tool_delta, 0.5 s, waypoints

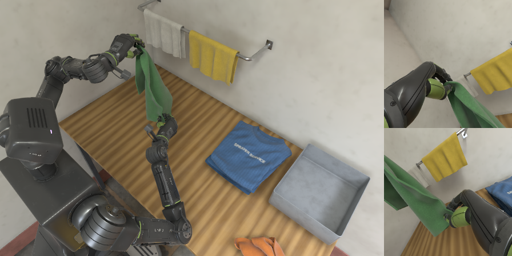R -138 852 784, -45 31 84, 85 -15 51, 0, tips 14 41 123, 16 58 125, 4 54 125, -13 50 121, -28 52 110. L -200 574 882, 38 62 69, -29 79 -54, 0, tips 16 -45 121, 21 -61 126, 3 -59 125, -12 -53 121, -27 -55 110. Base. Camera 1924, 0 76 65, 100 0 0

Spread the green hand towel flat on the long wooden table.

R487532467505472486500t506533482i504477491m501490495r500499500l500499500 L475515537491508506500t503474485i498523490m501510495r500499500l500500500 B500500500
